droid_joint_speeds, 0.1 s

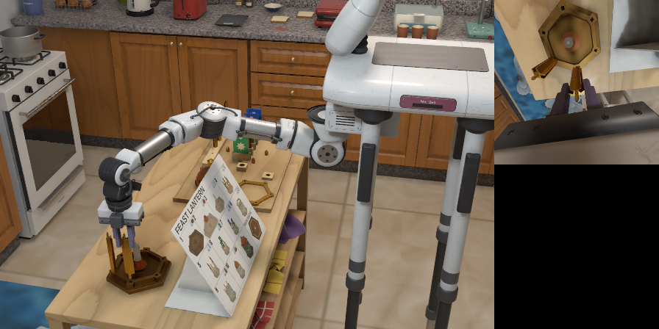R joints -8 106 -101 64 -71 87 155, 731 413 168, -1 0 -100, -99 -10 1, 26. Torso joints 669. Base. Camera 62 1663 1181, 22 -84 -49, -97 -24 -2

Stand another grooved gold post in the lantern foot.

[0.00, 0.00, 0.00, 0.00, 0.00, 0.00, 0.00, 1.00, 0.000, 0.000, 0.000, 0.00]
